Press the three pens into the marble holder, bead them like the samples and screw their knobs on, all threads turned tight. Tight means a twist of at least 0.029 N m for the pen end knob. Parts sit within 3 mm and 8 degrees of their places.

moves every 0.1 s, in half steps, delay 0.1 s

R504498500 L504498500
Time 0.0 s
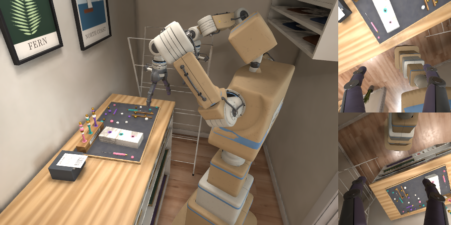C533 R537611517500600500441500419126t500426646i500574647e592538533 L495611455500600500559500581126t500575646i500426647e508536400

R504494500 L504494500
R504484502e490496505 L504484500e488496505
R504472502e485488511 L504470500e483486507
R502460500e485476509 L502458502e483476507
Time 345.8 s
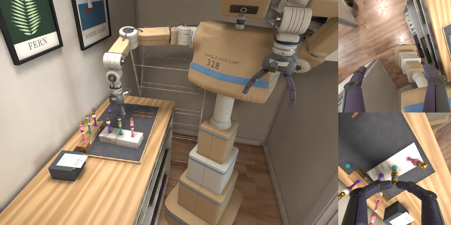C533 R441654480500600500551500414007t500488631i500511631e454563528 L587576401500600500418500557126t500575646i500426647e641507410

R502498502500602500500e499504492
R504498502500602500500e502496494
R504498502500604500500
R502498502500602500500e502498494
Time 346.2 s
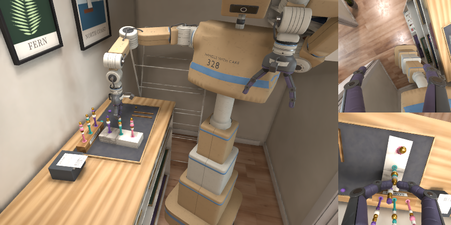C533 R441654480500600500475500403007t500488631i500511631e454563527 L587576401500600500418500557126t500575646i500426647e641506410

R502498504500602500500
R502498502500602500500
R502498502500606500500
R504498502500604500500
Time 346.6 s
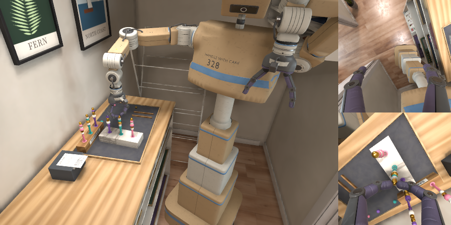C533 R441654480500600500414500449007t500488631i500511631e454565528 L587576401500600500418500557126t500575646i500426647e641507410

R504498502500580500500
R502498502500536500500
hold
R504498502
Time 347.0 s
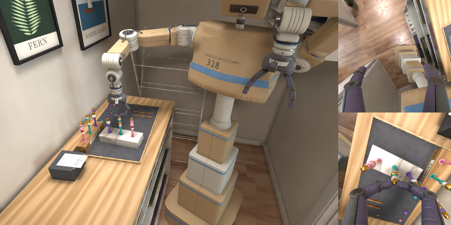C533 R441655480500600500401500483007t500488631i500511631e454566528 L587576402500600500418500557126t500575646i500426647e641507410

hold
Rt500508495i500487492
Rt500499500i500499500
Rt500498500i500502500
Rt500496500i500505500
Rt500494500i500507500
hold
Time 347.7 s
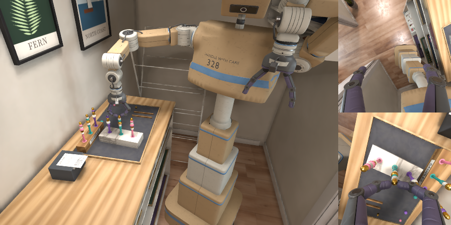C533 R441655480500600500402500482015t500484631i500515631e454566528 L587576402500600500418500557126t500575646i500426647e641507410

Ri500503500
hold
hold
Rt500501500
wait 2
R504496502500478500500e502490494
R504496502500436500500
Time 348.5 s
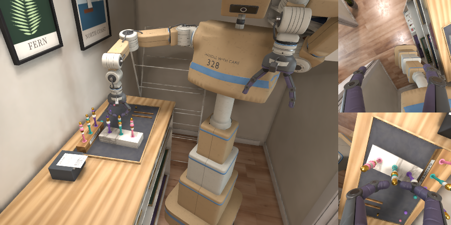C533 R441655480500600500402500480019t500482630i500518631e454565528 L587576402500600500418500557126t500575646i500426647e641507410

R502496500500406500500
R502498502500398500500
R504496502498398500500
R504496502498398500500e500486494
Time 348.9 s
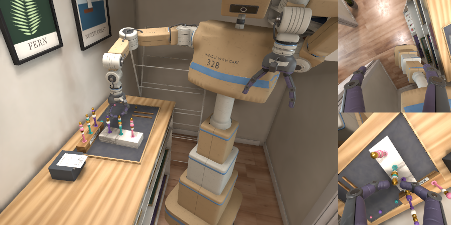C533 R441655480500600500437500423019t500482630i500518631e454563528 L587576401500600500418500557126t500575646i500426647e641507410

R502496502500396500500
R502496500500398500500
R504496500500400500500
R504496502500396502500
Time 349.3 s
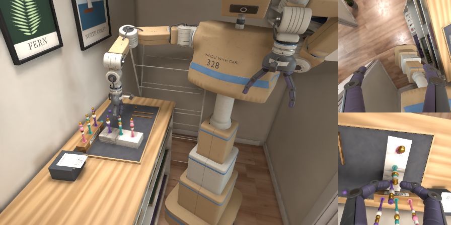C533 R441655480501600500510500400019t500482630i500518631e454561527 L587576402500600500418500557126t500575646i500426647e641507410

R504496502500396500500e503486488
R502498500500396500500
R502496500498396500500
R504496502500398500500e501482490
